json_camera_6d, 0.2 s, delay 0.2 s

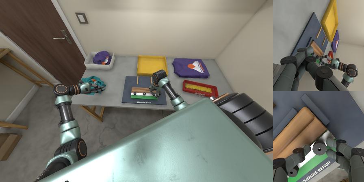R 154 25 806, 0 53 85, 72 59 -37, 29, tips 0 -24 145, 12 23 147, -12 23 146. L -252 -36 668, 69 -17 70, 40 -72 -57, 0, tips 0 -26 140, 12 -18 154, -12 -18 155. Base. Camera 1554, 0 -53 -85
{"right": {"position": [0.154, 0.025, 0.806], "rotation": [0.697, -0.607, 0.381, 0.717, 0.588, -0.374], "gripper": 0.029, "thumb": [0.000, -0.024, 0.145], "index": [0.012, 0.023, 0.147], "middle": [-0.012, 0.023, 0.146]}, "left": {"position": [-0.252, -0.036, 0.668], "rotation": [-0.600, -0.677, 0.426, 0.399, -0.715, -0.574], "gripper": 0.000, "thumb": [0.000, -0.026, 0.140], "index": [0.012, -0.018, 0.154], "middle": [-0.012, -0.018, 0.155]}, "base": [0.000, 0.000, 0.000]}

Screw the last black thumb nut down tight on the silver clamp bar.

{"right": {"position": [0.154, 0.025, 0.806], "rotation": [-0.119, -0.840, 0.530, 0.993, -0.103, 0.061], "gripper": 0.030, "thumb": [0.000, -0.024, 0.146], "index": [0.012, 0.023, 0.147], "middle": [-0.012, 0.023, 0.146]}, "left": {"position": [-0.252, -0.036, 0.668], "rotation": [-0.600, -0.677, 0.426, 0.398, -0.715, -0.574], "gripper": 0.000, "thumb": [0.000, -0.032, 0.135], "index": [0.012, -0.014, 0.154], "middle": [-0.012, -0.014, 0.153]}, "base": [0.000, 0.000, 0.000]}
